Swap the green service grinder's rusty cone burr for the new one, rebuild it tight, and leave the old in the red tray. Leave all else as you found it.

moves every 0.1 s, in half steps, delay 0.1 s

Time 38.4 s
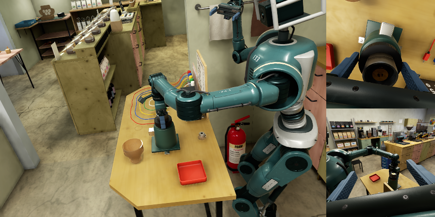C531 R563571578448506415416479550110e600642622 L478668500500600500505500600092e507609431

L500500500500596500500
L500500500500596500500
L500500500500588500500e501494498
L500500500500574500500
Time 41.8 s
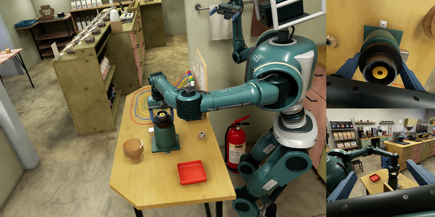C531 R563571578448506415416479550110e600642622 L478667500500600500400500502082e507608431

hold
hold
L500484500e501486498
L500466500
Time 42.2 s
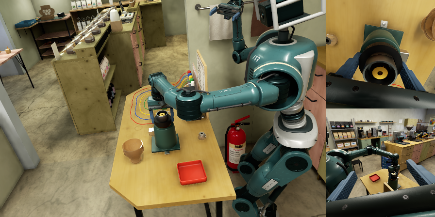C531 R563571578448506415416479550110e600642622 L478667500500600500400500502082e507608430

L500452500
L500448500
L500446500500502500500
L499448498500504500500
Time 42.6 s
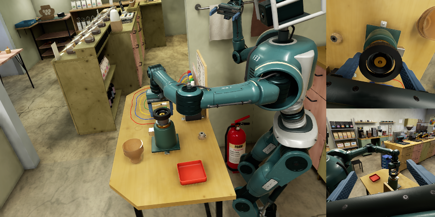C531 R563571578448506415416479550110e600642622 L478657500500600500400500502082e508603430

L495454481500512500500
L490466457500522500500
L482488428500536500500
L478512404499550498500
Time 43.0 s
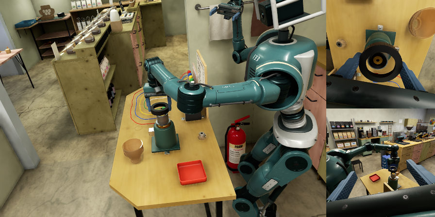C531 R564571578448506415416479550110e600642622 L476648491499600500402499519082e510600424

L475532395499562498500
L475544393500572500500
L475552395500578500500
L476556399498582501500
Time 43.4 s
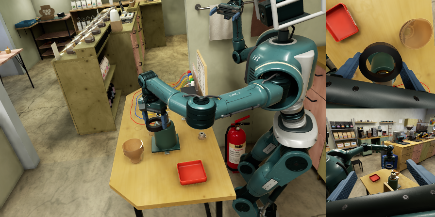C531 R563571578448506415416479550110e600642622 L471656471500600501420500560082e515604411

L477562402498586501500
L477566402500586500500e530518459
L477572407500582500500e527516463
L478576413501580502500e525520470
